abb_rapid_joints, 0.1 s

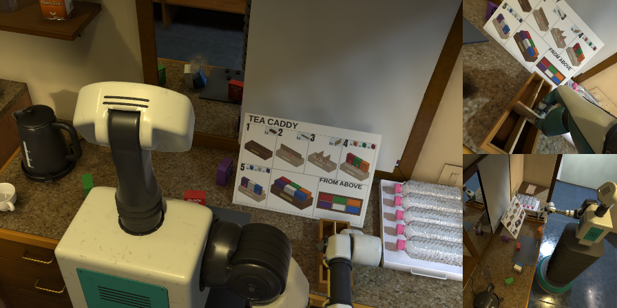R joints -6 32 99 32 -52 -3, 430 -385 70, 5 -1 -100, 99 12 5, 0, tips 15 38 124, 23 53 126, 7 53 125, -10 43 55, -22 42 51. Torso joints 430. Base. Camera -457 -229 1230, 72 14 -68, 22 -97 3
MoveAbsJ [-6.3,31.7,99.4,31.8,-51.7,-2.6], vmax, fine, tool0;
g_MoveTo 0.0;
Set_thumb [15.1,38.2,124.4];
Set_index [22.8,53.2,125.7];
Set_middle [6.6,52.8,125.0];
Set_ring [-10.4,43.3,55.5];
Set_little [-21.9,41.6,50.8];
Set_torso [430.2];
Set_base [0.0,0.0,0.0];

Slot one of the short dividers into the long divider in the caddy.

MoveAbsJ [-5.9,31.1,98.3,31.7,-51.2,-3.4], vmax, fine, tool0;
Set_thumb [17.3,55.7,117.7];
Set_index [20.9,43.0,121.7];
Set_middle [5.9,44.8,120.8];
Set_ring [-10.2,42.8,55.5];
Set_little [-21.5,41.6,50.7];
Set_base [0.0,0.1,0.0];
